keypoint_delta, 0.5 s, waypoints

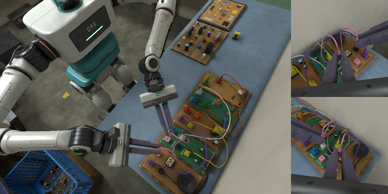R -17 586 85, 81 59 -3, -3 -1 -100, 10. L 33 585 149, 24 59 -77, -95 1 -30, 10. Base. Camera 745, -9 89 45, 100 10 0

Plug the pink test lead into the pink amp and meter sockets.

R491575507503495490503496510 L492576507512496500493497495 B500500500
